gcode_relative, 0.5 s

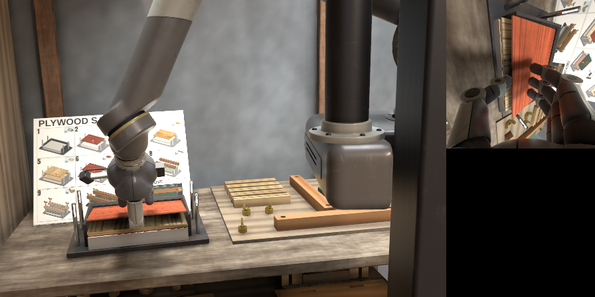R 357 533 916, 60 14 -79, 77 18 61, 32, tips 0 -30 176, 30 26 178, 0 26 178, -30 26 178. Base. Camera -628 272 1265, 98 6 -21, 5 -100 -3

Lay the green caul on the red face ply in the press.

G91 G1 X-10.3 Y-2.3 Z-13.3 A0.0 B0.0 C0.0 S31.9
M100 (thumb) 0.0 1.0 1.1
